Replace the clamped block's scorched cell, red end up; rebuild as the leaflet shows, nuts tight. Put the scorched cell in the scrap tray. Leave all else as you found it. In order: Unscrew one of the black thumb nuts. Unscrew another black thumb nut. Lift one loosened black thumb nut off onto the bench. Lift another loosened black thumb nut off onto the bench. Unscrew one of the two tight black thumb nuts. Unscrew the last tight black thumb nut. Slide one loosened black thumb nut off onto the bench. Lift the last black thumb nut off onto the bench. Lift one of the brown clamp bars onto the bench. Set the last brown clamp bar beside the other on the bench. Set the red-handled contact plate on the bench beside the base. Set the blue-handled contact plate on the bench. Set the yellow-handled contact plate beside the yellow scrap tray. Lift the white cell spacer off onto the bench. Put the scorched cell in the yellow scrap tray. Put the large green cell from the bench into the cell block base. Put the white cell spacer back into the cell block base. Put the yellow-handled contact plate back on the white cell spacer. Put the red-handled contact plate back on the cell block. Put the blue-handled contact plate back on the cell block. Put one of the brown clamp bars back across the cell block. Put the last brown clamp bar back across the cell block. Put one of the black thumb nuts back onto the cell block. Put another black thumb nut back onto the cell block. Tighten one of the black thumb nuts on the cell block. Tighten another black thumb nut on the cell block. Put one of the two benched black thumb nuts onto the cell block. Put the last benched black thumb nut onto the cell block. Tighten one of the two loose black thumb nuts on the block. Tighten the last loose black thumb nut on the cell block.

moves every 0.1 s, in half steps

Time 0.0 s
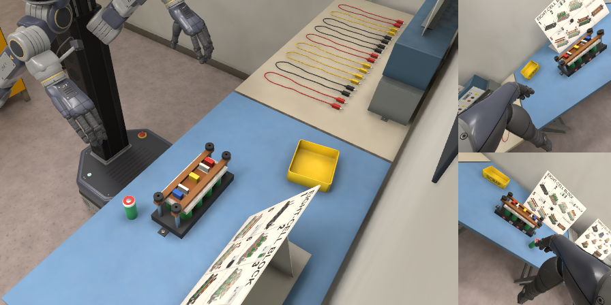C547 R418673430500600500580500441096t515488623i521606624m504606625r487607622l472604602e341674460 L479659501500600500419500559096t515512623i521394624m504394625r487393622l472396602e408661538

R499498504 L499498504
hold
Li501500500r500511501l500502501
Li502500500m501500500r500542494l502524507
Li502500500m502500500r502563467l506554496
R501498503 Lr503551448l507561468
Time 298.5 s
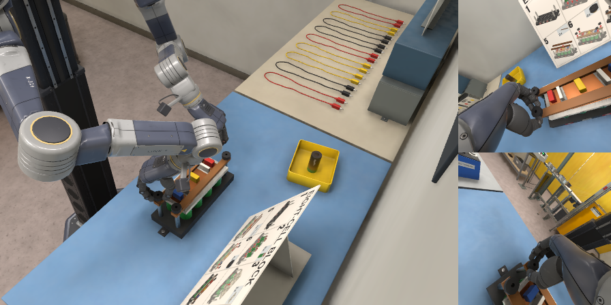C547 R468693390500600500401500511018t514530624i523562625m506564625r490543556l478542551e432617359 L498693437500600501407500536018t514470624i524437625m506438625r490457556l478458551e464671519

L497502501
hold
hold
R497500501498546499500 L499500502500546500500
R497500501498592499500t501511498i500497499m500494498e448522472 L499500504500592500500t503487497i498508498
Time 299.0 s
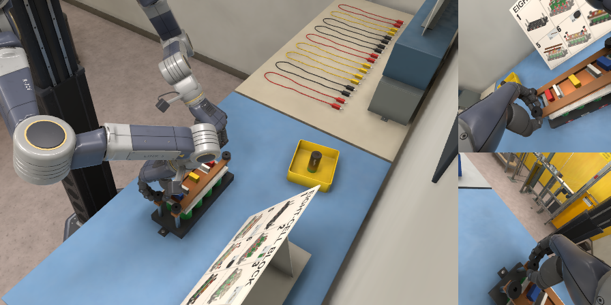C547 R467693390500600499406501534018t514530624i523562625m506564625r490543556l478542551e430618358 L498693437500600501418500557018t515470624i524437625m506438625r490457556l478458551e468668523

R497500501500606500500t502512497i500496499m500493498 L499500504499606502500
R497500501503604499500t502513497e421526466 L500498500501604503500
R497500503501598498500m500492497 L501498498499600502500
R497500503501592498500e415520475 L499498497497594501500t500488496
R497500503501590498500 L498498499497590501500
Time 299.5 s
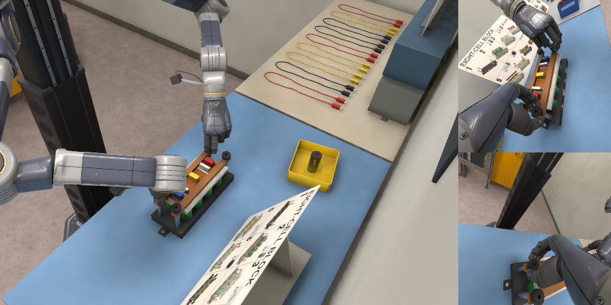C547 R467693391500600499472501596017t515530624i524562625m507564625r490543556l478542551e409625349 L498693437500600501497499600018t516470624i524436625m506438625r490457556l478458551e495644540

R497500503500588500500t501511497 L498498499499588502500
R497500503500586500500t501513496e412518495 L498500499500588500500
R497498503501588498500t501508498i499498499m499494498e415508498 L496500500497588501500
R499498504501588498500t502510497 L497500501497588501500
R500498504500588500500t502511497i499497499m500493497 L497500501499590502500
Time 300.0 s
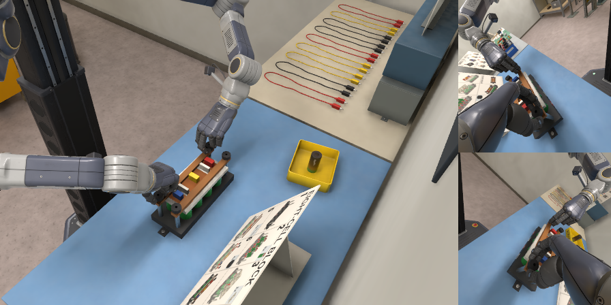C547 R467693391500600499553501585018t515530624i523562624m506564625r490543556l478542551e385628348 L498693436500600500572500569018t516470624i524437625m506438624r490457556l478458551e509631529

R500498504502588501500t502510498m500494498 L497500501500588500500
R501498503503584499500t501511497m500493498e445526520 L497500501500584500500t499487496m500504499
R501496503501580498500t501513496i500496499m500493497e453552536 L497498501500582500500
R501498503500582500500 L497498501500584500500
R499498502500586500500 L498500499500586500500e512476411
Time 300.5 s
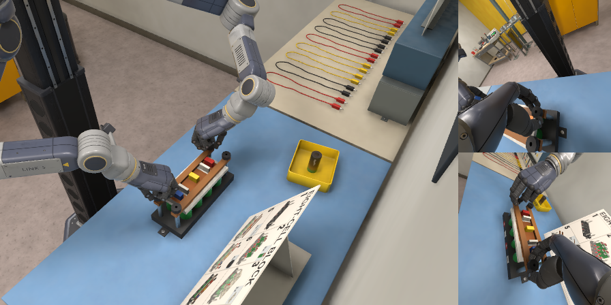C547 R467693391500600500598500522017t514530624i524561624m507563625r490543556l478542551e370638355 L498693436500600500600500495018t515470624i524437625m506438625r490457556l478458551e515628507

R499498502500590500500i499497499 L500500500500590500500
R499500504499598502500 L499500502500596500500e499472410
R499500504497604501500 L497500501498602499500
R501502503497608501500 L497500501498608499500e490472417
R501502503499586502500t503513496m499492497 L499500502501584498500
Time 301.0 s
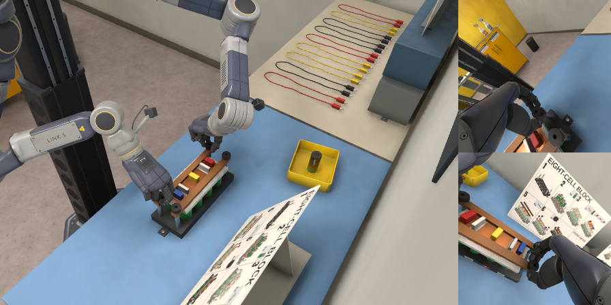C547 R468693391501600500575499434017t513529624i523561624m507563625r490543556l478542551e374665384 L498693436499600500556501417018t515470624i524437626m506438625r490457556l478458551e515621485

R499502504499542502500e531534565 L500500500501540498500
R497502503
Rt505514496
hold
R497500503t502507499i500499500m500496499 L499500502t500494499i499504499m500502499
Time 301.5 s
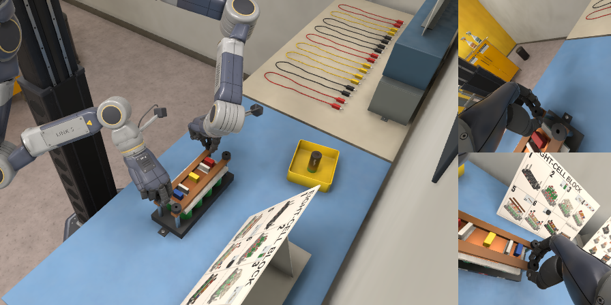C547 R468693391501600500568499426017t515530624i523561624m506563625r490543556l478542551e377669391 L498693436500600501547501412018t515470624i524436626m506438625r490457556l478458551e514619481

R496498500t499500500i500499500m500501500 Lt501500500i500501500m500501500
R496498500499496502500t499499500i500501500m500502500 L499498502498496499500t500502500i500498500m500499500
R496500500499492502500t499498500i500502500m500503500 L499498502498492499500t500503500i500497500m500497500
R496500500499466502500t499497500i500504500m500504500 L499498502500468500500t500503500i500496500m500496500
R496498500499426502500t499497500i500504500 L499498502500428500500t500504500i500495500m500494500r500501502l500501501e507516543
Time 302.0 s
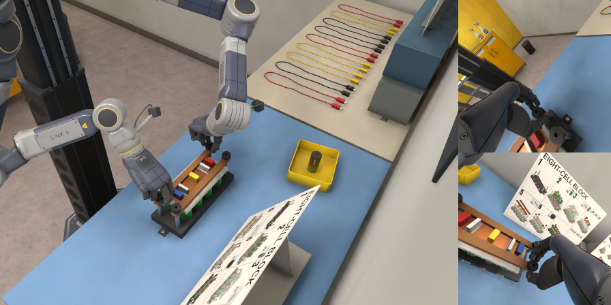C547 R468693391500600499581499441025t514526624i523564625m506567625r490543556l478542551e375667386 L498693436500600500563500423026t515474624i524432626m506434625r490458556l478458551e515620483

R496498499500402500500i500502500 L497500501500402500500i500497500r500503503l501502505
R498498499502396501500t500498500i500502500m500502500r500499502l500499502 L497500501500396500500r500502506l500501503e506526581
R500498500502400501500t501499500i500502501r500499504l500499503 L499498504500400500500r500501504l501502505
R502496501500408500500i500503501r500497505l501498506 L499498504500408500500r500500503l500500503
R502496501501414498500r500499506l501499503e531400422 L499498502498414499500r500500502e490522584
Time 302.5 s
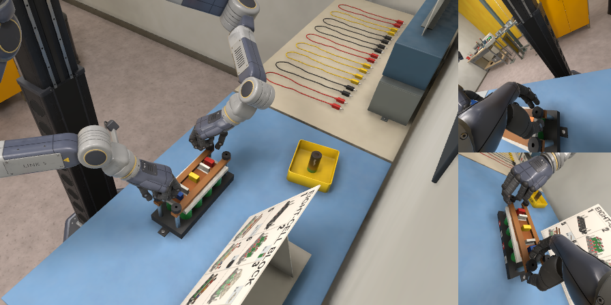C547 R468693391499600499596501529030t514524624i524568626m506570625r490540561l478540555e370640357 L498693436500600501600500505031t515476624i524430626m506430625r490460562l478460557e515628505

R499498502503416499500 L499500502498418499500r500500502l500500502
R497500501503418499500i500501500r500501503l500500502e549454467 L499500504500418500500r500500502e481518580
R499500502501416498500t501500500r500500502 L497498503500416500500r500500502
R497500503500412500500r500500502 L497498501500414500500r500500502l501500501e471514577
R497498501500412500500l500500502 L497498501500414500500
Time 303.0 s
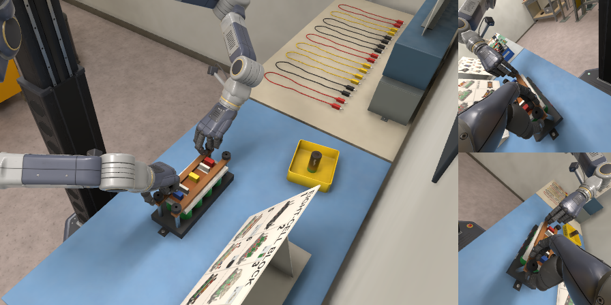C547 R467693391500600499545501589030t515524624i524570626m506570625r490541565l478540558e383629348 L498693436500600501566499575031t515476624i524430626m506430625r490460565l479460559e510632527

R499500502500412500500 L499498502500414500500l500501501
R499500502500414500500e589488501 L499498502498414499500
R498500499500416500500l501499501 L499498502500416500500
R498500499500416500500e589482512 L497498501500416500500
R497500501500414500500 L497500501501414498500e435576508
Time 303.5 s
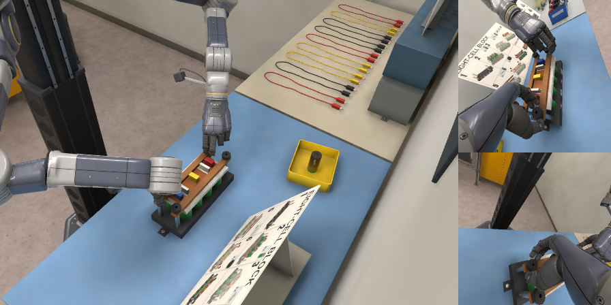C547 R468693391500600500465500594030t515524624i524570626m506570625r490541566l479539560e406626349 L498693436500600501491499600031t515476624i524430626m506430625r490460566l478461560e500637540

R497500501500412500500 L499500502501410498500
R498500499498404499500e589476529 L499502504501402498500
R498500499498396499500 L496502505501396498500
R500500500498394499500e578472536 L499502502501392498500
R497500501499404502500 L498502499503400499500
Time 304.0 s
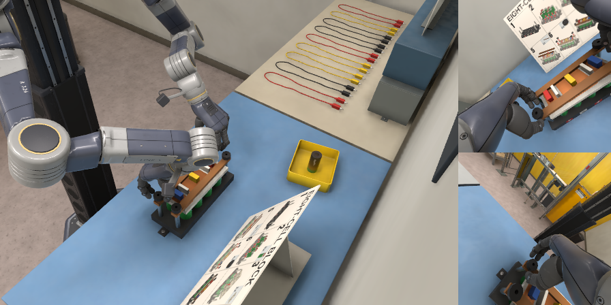C547 R468693391501600500404501527030t515524624i524570626m506570625r490541566l479539560e428619356 L498693436500600498414501551031t515476624i524430626m506430625r490460566l478461560e476664528

R497498501499442502500 L495504502504440500500
L494506504504480500500
L498504506
hold
hold
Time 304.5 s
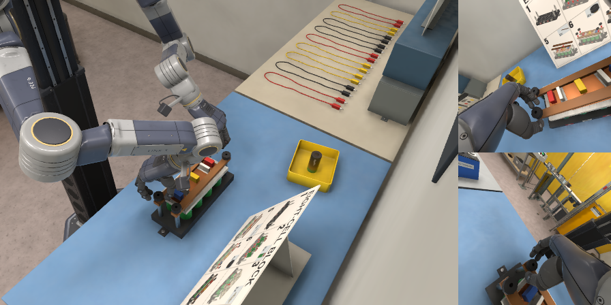C547 R468693391500600500401500511030t515524624i524570626m506570625r490541566l479539560e432618359 L498693436500600500406500535031t515476624i524430626m506430625r490460566l478461560e469669520

hold
R498500499
L497502503
hold
hold
Ri500499500m500499500 Li500502500m500501500
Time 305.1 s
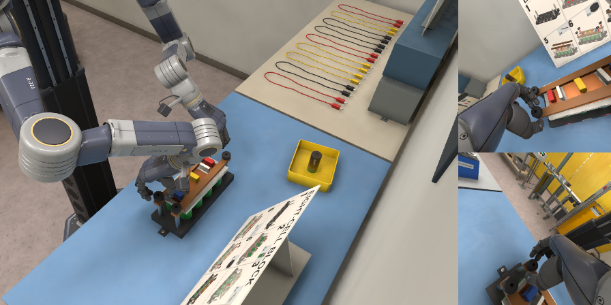C547 R468693391500600500401500511030t515524624i524570626m506570625r490541566l479539560e432618359 L498694437500600500406500535031t515476624i524430626m506430625r490460566l478461560e469669520

Rt500505500i500494500m500495500 L497496501t500496501i500506500m500505500
R497498501 L498496499498502499500i500506500
Ri500494500m500495500 Lt500496500i500507500m500505500
Ri500494500m500495500 L497498501t500494500i500507500m500505500
R497498501501502498500t500499500i500494500m500495500 Li500502500m500505500
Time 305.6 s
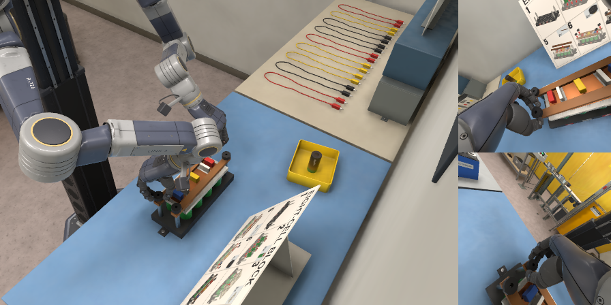C547 R467693391500600500401500511020t515528625i524562626m506564626r490541566l479539560e432618359 L498693436500600500407500536020t515472625i524437627m506437626r490460566l478461560e469669521

Rt500502499i500498499m500499499 L497500503500502500500t500499500i500504499m500501500
R499498502500502500500t501509498i499497498m500497498r500500499l500500499 Lt500494498i499507498m500503498l501500499
R501498503500510500500t501515496i499495497m500495497r500500497l500500497 L497500503500510500500t501490496i498510497m500505497r500500497l501500497
R499498502500548500500t501515496i499493498m500494497e479508488 L499498504500548500500t501485495i498511496m500508496
R497498501500586500500i499492498m500493497r500500497l501500497 L499498504500588500500t501486496m500507497r500500497l501500497
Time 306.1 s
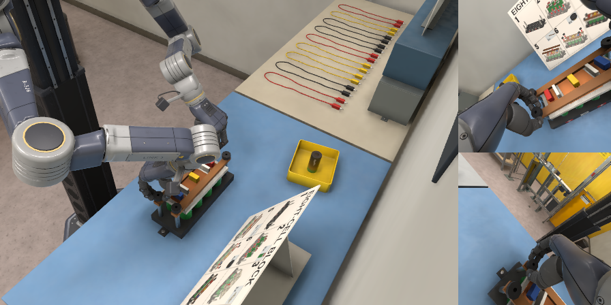C547 R468693391500600500407500536018t514530624i524562625m506564625r490541563l479539557e430619357 L498693436500600500419500559017t516470624i524439626m506438625r490460563l479461557e474666526

R499496504500602500500r500500497l501501498e435524469 L499496504500602500500i498509497r500500497l501499497
R499496504500602500500t502513497l501501498 L499494502500602500500r500500497
R499498502501596498500r500500497l500500498e419522472 L500494500499598502500i498510497r500500497l500500498
R499496502501590498500 L501494498499590502500r500500497l500500498
R497498501500586500500t502513496r500500497l500500498e417518482 L501494498497586501500e581402490
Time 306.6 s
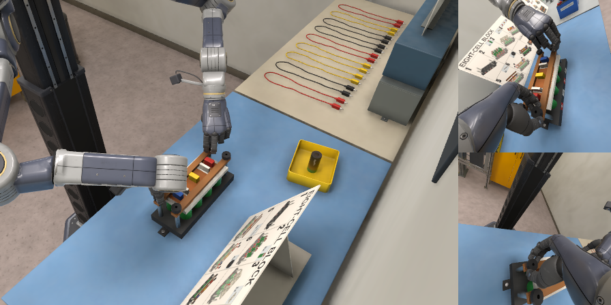C547 R468693391500600499465501594017t515530624i524561626m507563625r491540559l479540554e409625349 L498693436500600501489499599017t516470624i525438626m506438625r491460559l479461554e499638540

R499498502500584500500 L498496499498584499500
R499496504501582498500e417516493 L498496499498584499500r499499499l500499499
R499496504501584498500t502513496r499501499l500501499 L497496501497586501500
R499496504500588500500e418508501 L497496501497588501500
R499496504500588500500 L497496501499590502500r500499499l500499499
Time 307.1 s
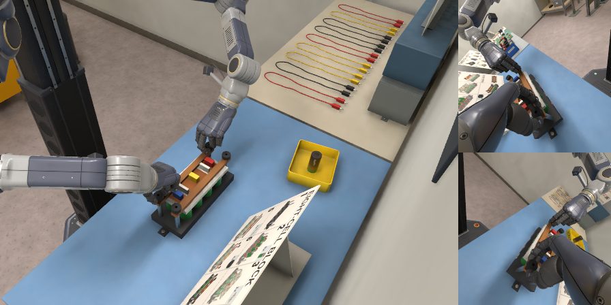C547 R468693391500600499551501586017t515529624i524561625m507563625r490541557l479541552e386629348 L498693437500600500571500570017t516470624i525439626m506438625r490460558l479459552e511628530

R499496502501586498500r500501499l500501499 L497496501500588500500
R499496502503586499500e441526521 L497498501500586500500t500488496i498508497m500505498r500499499l500499499
R500496500502584501500e451548535 L497496501500584500500t500486496i498509497m500506498r500499499
R500496500500584500500t503514496r500501499 L497496501500586500500t500487496m500505498r500498499
R499496502498588499500 L500498500500588500500t500485496m500505498e511476408
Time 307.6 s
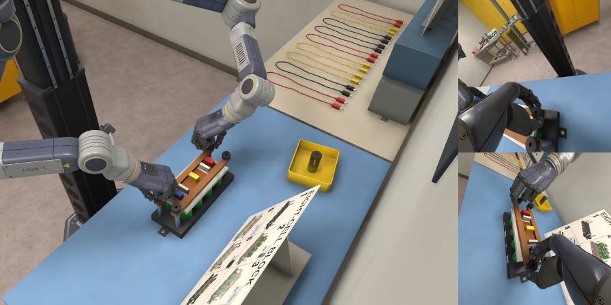C547 R468693391500600500597500523017t515529624i524561625m507563625r490542556l478542551e370638355 L498693437500600500600500496017t516471624i524439626m506438625r490458556l478458551e516626508

R497496501498594499500 L500498500500592500500
R495498502500600500500 L497496501499598497500e499476406
R497498503500604500500 L497498501499604497500t500486496
R499498502500606500500 L497498501501608498500e490470419
R499500504497584501500 L497498501501584498500
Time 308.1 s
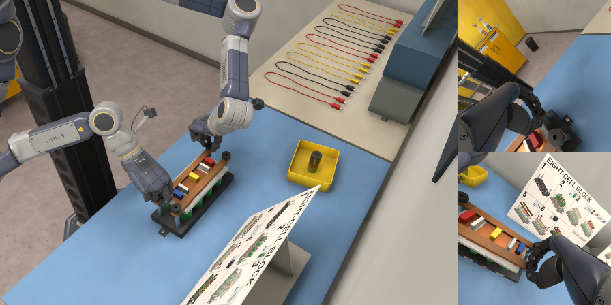C547 R468693391502600501575499434017t515529624i524560625m507562625r490543556l478542551e373665383 L498693437500600500555500417017t516470624i525438626m506438625r490457556l478458551e516619484

R496500505497542503500 L499498502500540500500
hold
R497500503499500502500
hold
hold
Rt502508498i499497499m500497499 Lt499493498i499505499m500503499
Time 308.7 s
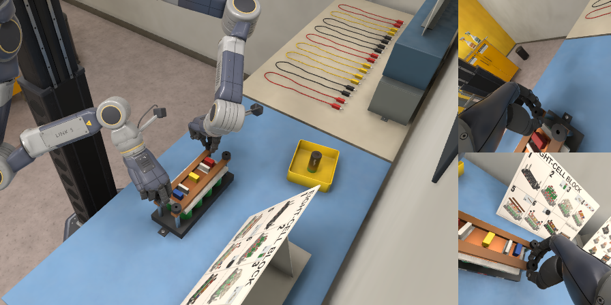C547 R468693391501600500568499427017t514529624i524560625m507563625r490543556l478542551e377668390 L498693437500600500547500412017t516470624i525439626m506438625r490457556l478458551e515618481

R497500503499498502500t500499500i500499500m500499500 Lt501500500i500500501m500501500
R497500503500494500500t500498500i500501500m500501500 L497498501501494498500t500502500i500499500m500498500
R497498503500482500500t500497500i500503500m500503500 L497498501501482498500t500503500i500497499m500497500
R497498503499446502500t500497500i500504500m500504500e467466441 L499498502498448499500t500503500i500496499m500496500e506510530
R497498501499412502500t500496500i500508500m500505500r500499502l500499501 L499498502498412499500t499505500i499492499m500494500r500501502l500501501
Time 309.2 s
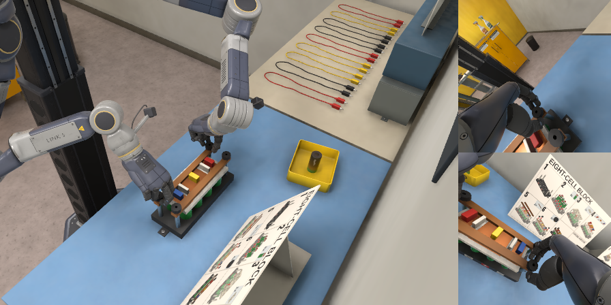C547 R468693391500600499586500450025t514525624i524564626m507567625r490543556l478542551e374665383 L498693436501600500570499429025t516474624i525434626m506434625r490457556l478458551e516619484

R498498499502398501500t501498500i500506500r500497503l500499503 L499498502500398500500t499503500i499494500r500503503l500500503e509524574
R499496497502398501500r500498506l500499503 L499500502499398502500i499497500r500502506l500501503
R501496498501404498500r500499504l501499505 L499500502497404501500t499500500r500501504l501502506e501522590
R502496501501410498500i499500500r500500503l500500503e525392411 L499498502500412500500
R502496501501416498500r500500502l500500503 L499498504500416500500r500500502l500500503
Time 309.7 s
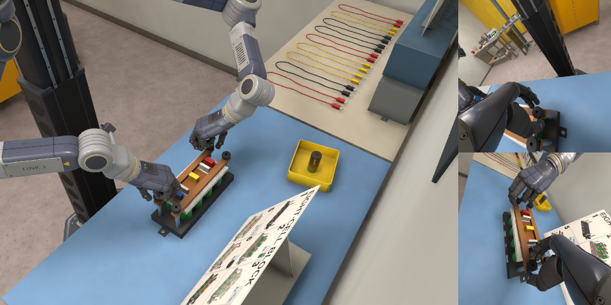C547 R468693391500600499593501538031t515524624i524570626m507570625r490540562l478540556e371637355 L498693436500600500599500512032t515477624i524430626m506430625r490460562l479461558e517625507

R499498502501418498500r500500502e546438457 L497498503498418499500r500500502l500500502
R499500504500418500500r500500502l500500502 L497498503498418499500r500500502
R499500504502414501500r500500502 L497498503499416502500r500500502e476512576
R497500501503412499500r500500502 L497500501499414502500r500500502
R498498499501412498500r500500502l501499501 L500500500500412500500r500500502e477498562
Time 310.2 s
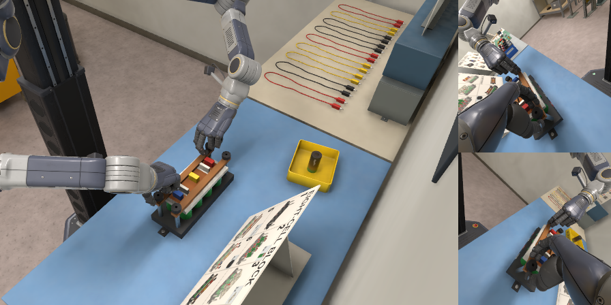C547 R468693391501600500537500593031t515524624i523569626m507570625r490540565l478540559e385629348 L498693436500600500560500580032t515477624i524430626m506430625r490460565l478461559e510629529

R497500501500414500500 L500498500500412500500
R497500501500416500500 L499496502500416500500e464526546
R499500502500416500500 L499496502500418500500e449558534
R500498500498414499500 L499498502500416500500
R498498499498412499500e591476519 L499500502500412500500
